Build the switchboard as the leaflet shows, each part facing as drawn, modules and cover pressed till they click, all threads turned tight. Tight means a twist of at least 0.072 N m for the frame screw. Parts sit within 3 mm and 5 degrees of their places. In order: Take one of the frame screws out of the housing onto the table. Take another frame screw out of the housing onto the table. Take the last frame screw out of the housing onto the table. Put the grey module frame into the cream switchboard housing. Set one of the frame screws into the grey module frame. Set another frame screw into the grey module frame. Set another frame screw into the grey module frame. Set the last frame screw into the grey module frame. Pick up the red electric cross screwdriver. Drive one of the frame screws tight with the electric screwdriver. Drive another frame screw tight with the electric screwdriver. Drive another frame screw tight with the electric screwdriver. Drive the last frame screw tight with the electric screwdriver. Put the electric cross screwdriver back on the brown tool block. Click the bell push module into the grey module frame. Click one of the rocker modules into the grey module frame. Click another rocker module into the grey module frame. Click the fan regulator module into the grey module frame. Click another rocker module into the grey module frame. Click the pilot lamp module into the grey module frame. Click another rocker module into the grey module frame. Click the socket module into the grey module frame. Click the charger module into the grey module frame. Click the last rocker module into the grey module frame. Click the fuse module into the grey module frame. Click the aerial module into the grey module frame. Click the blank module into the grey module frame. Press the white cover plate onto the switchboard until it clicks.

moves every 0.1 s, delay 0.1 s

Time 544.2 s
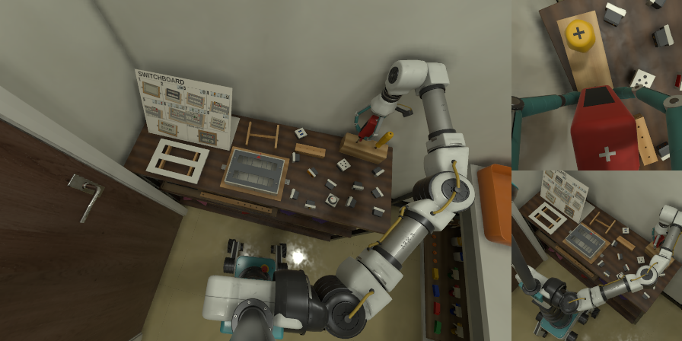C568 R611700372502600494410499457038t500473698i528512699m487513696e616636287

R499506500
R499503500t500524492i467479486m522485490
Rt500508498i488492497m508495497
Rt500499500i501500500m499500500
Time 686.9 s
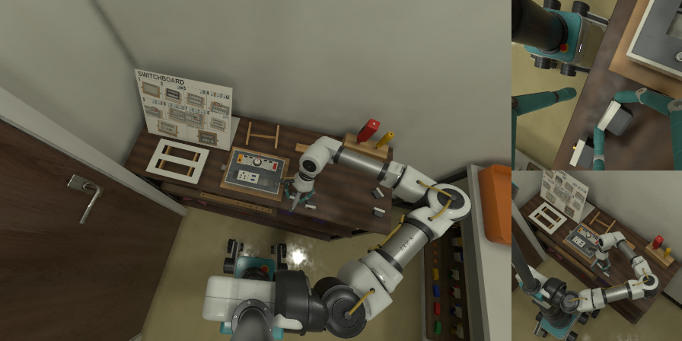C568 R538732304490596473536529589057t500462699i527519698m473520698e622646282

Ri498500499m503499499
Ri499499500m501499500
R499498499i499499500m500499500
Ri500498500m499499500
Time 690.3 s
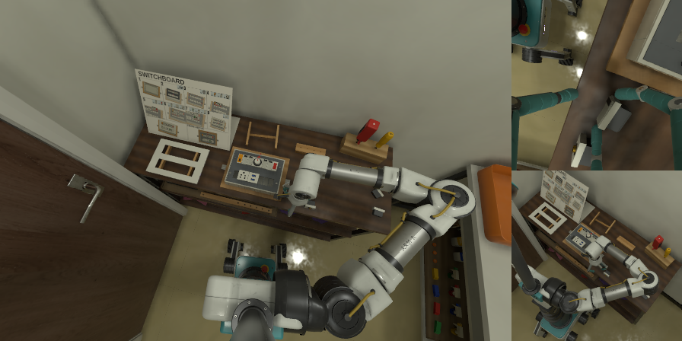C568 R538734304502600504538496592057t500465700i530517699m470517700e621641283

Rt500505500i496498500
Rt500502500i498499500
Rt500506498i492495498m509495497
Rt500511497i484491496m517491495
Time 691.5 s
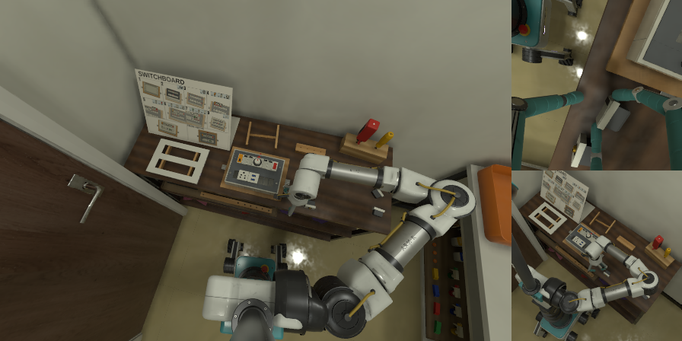C568 R538733304502600504538496592047t500473699i527515700m472516700e621641283

Ri493500499m507500499
Ri493499499m507499499
Ri492499498m508498498
Rm509498498
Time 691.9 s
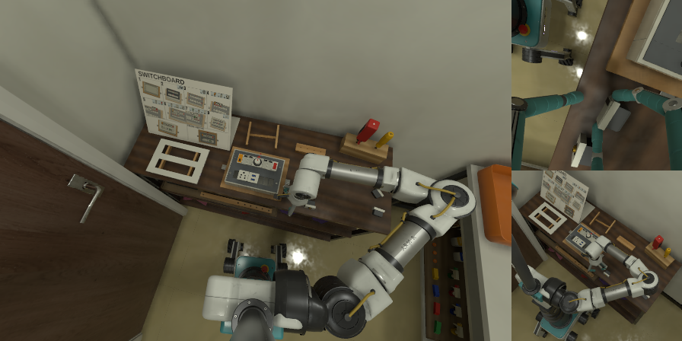C568 R538733304502600504538496592047t500473699i526515700m473517701e621641283

Ri491499498m509497498
R499494500i491498498m510497498
R498485500
R495474502501505505500i490498498m511497498
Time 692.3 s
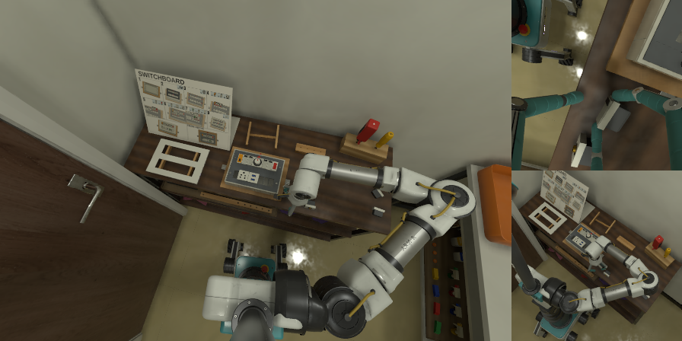C568 R538733304502600504539496592046t500473699i526515700m473516700e621641283

R489464504502514512500i490498498m512497498
R478458509502523521500i489497498m512496497e522496468
R465456516501530527500
R453459522499533531500i488497497m513497497
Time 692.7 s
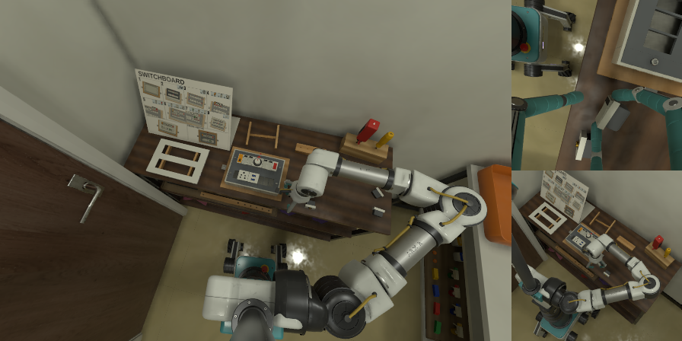C568 R534723305491599506550499586046t500473699i526515700m474515700e625639277

R444465527496533533500
R438473529493532533500i487497497m513498497
R435481530491530533500i486498497m514498497e496517510
R433487531488529534500e492522515
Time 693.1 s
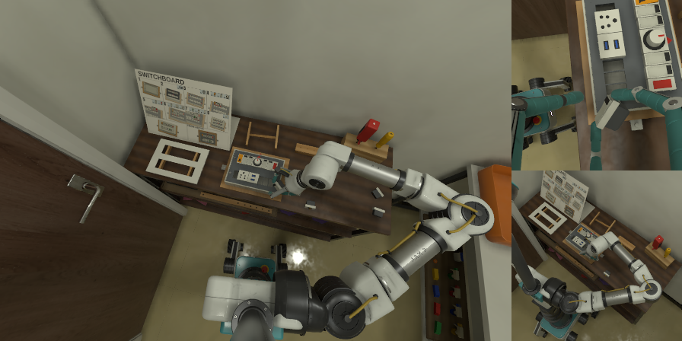C568 R518711313463592511573521565045t500473699i526514700m474514700e627641275

R432493532486528536500i485498497m515498497e491528516
R433500531482527538500
R436506529479526541500i484498497m516498497
R446513524478523540500
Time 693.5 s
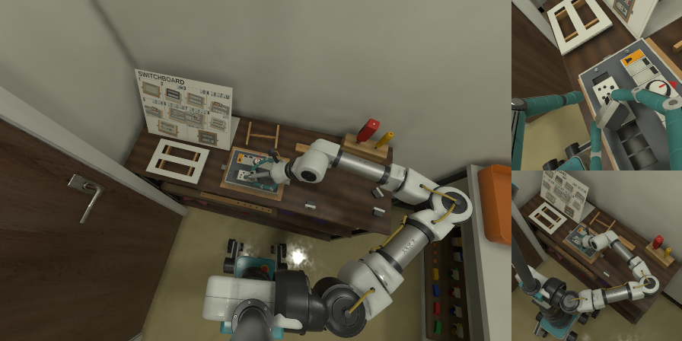C568 R493706324435574516574558533045t500473699i526514700m474514700e622648282

R462519517479519535500m517498496
R478519510485513525500i483497496
R489513504492507515500
Ri482497496m518497496
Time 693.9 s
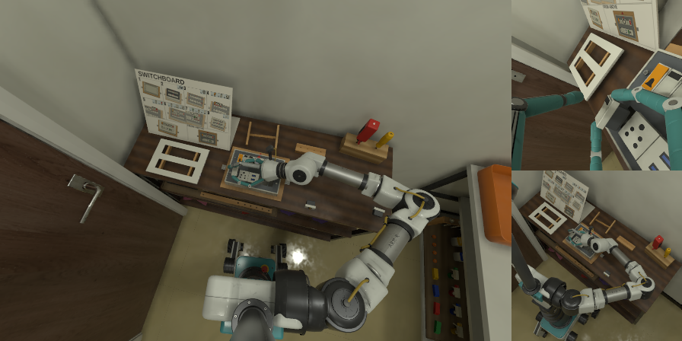C568 R475709332412544520544590494045t500473699i526514700m474514700e619669283

R497501498
Ri481497496
Rm519497496
Ri480497495
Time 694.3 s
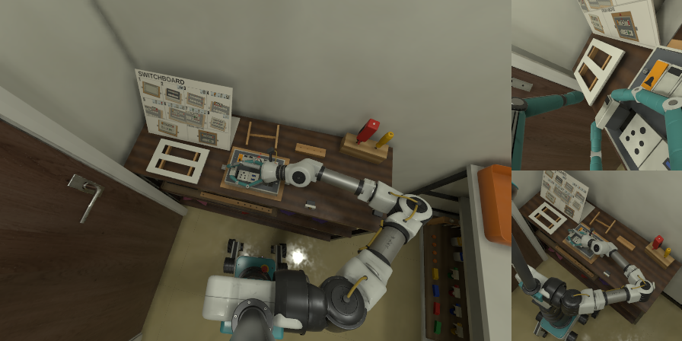C568 R474710333410539521538592491045t500473699i526514700m474514700e619674281

hold
R499501499i479497495m520497495
R499504499
R499507499i479497495m521497495
R499508498i478497495
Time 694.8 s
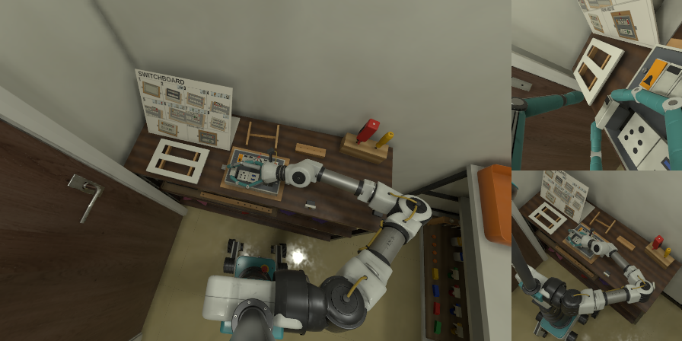C568 R474711333410539521538592491045t500473699i526514700m474514700e619675281

R499508498m522497495
R500507498
R501505498i477496494
R502503498m523497494
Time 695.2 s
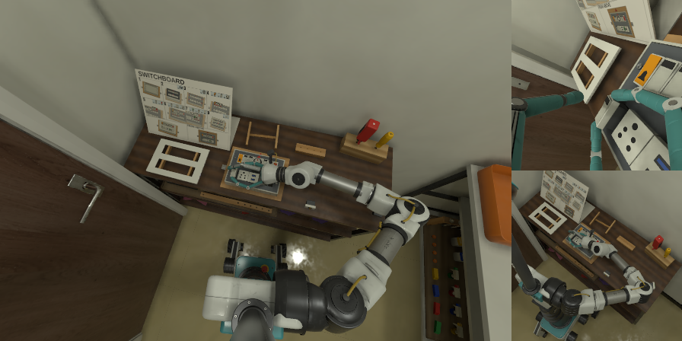C568 R474714333410539521538592491045t500473699i526514700m474514700e619677280

R503502498i476496494
R502502498m524497494
R501502499499500497500
R499500499498500493500i475497494
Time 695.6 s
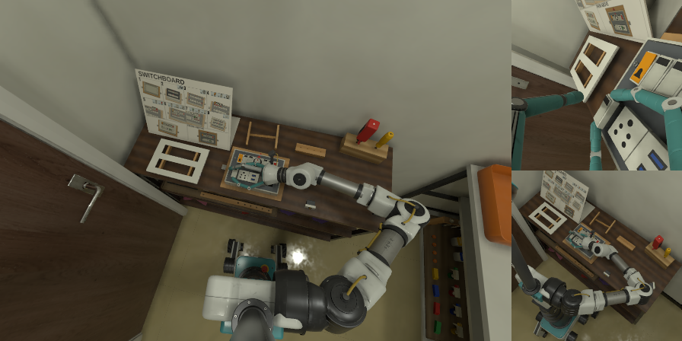C568 R475715332410539521538592491044t500473699i526513700m474513700e620679279

R497500500497500489500i475498494m525498494
R495501500497500486500e491453526
R496503500497500487500m526498493e490459523
R497504500i475500494m526499493e493474514
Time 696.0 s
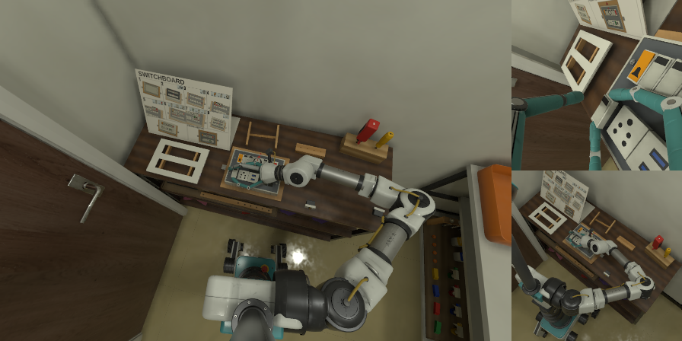C568 R475716333415549520548587489043t500473699i525511699m474512700e618669285

R499505499t500494500i480504495m522503494e497491505
R499504499t500489500i485509496m517508495e499500501
Ri486511496m516510496e500503499
Ri487509496m514508496
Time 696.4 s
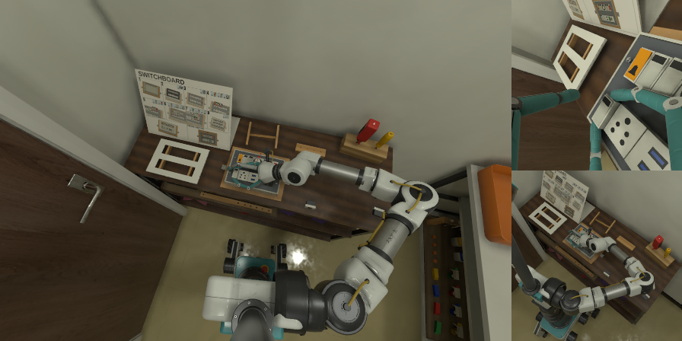C568 R475717332418554519552584488051t500464700i526514699m474514698e616661289

R499501499500500499500i488508497m512508497
Ri489507498m511507498
Ri490506499m510507499
Ri492506499m509507499
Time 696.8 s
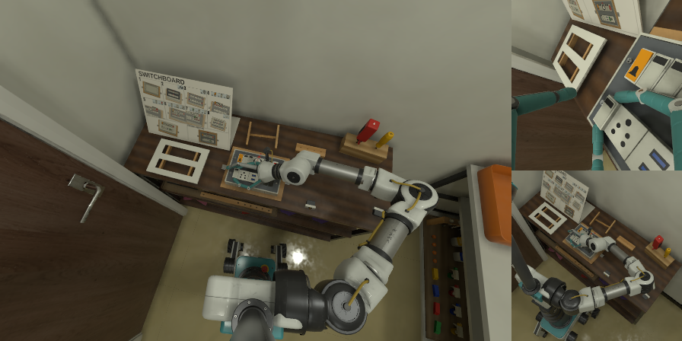C568 R475717333418554519553584488055t500462699i526519698m474518698e616661289

Ri493506499m508507500
R499501499i494505500m506507500
R499500499i495505500m505506500
Ri497505500m504504500
Ri498505500m503503500
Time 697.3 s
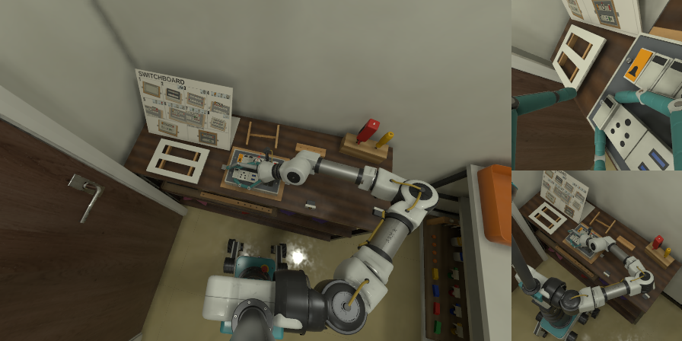C568 R475717333418554520553584488058t500462699i527520699m473522699e616660289

Ri499504500m502502500
Ri500504500m501502500
Ri501504500m500501500
Ri502503500m499501500
Ri503503501m498500501
R498498499i504503501m498500501
R498489499500500499500i505503501m497500501
R497480500499500496500i506503500m497500500
R493475503498500483500i504501500m497499500e480459521
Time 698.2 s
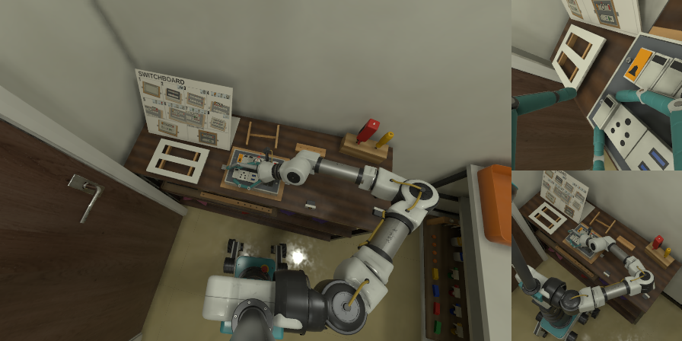C568 R475717333419555520553584487061t500462699i530521700m470521700e616660289

R490477508497502468500i501497500m498498500e452431539
R486483515496504454500
R486490520496505446500e397423553
R486496519497505447500e390450546
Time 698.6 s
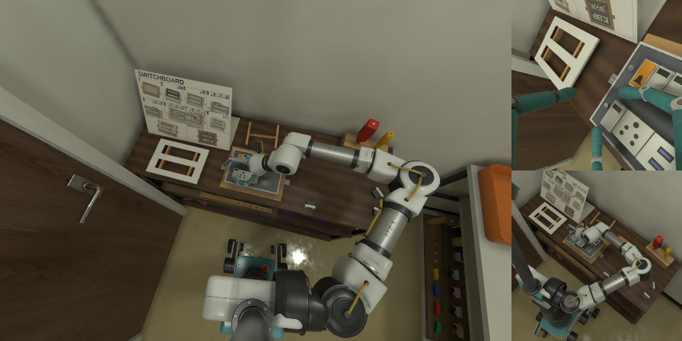C568 R473711335438576518574565484064t500462699i533520700m467519700e602640300

R487503514497505453500e396474535
R491510508498504466500
R495514503499502480500
R499516500
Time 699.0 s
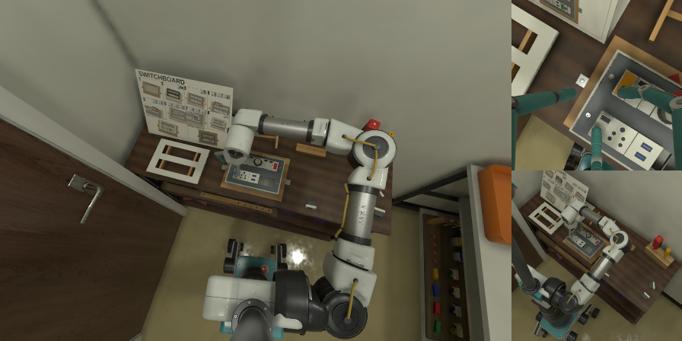C568 R474713340488598517596516478063t500462699i533519700m467519700e569627312

R501517499
R501518499m497503501
R501517501m495505503
R500510501m494507504
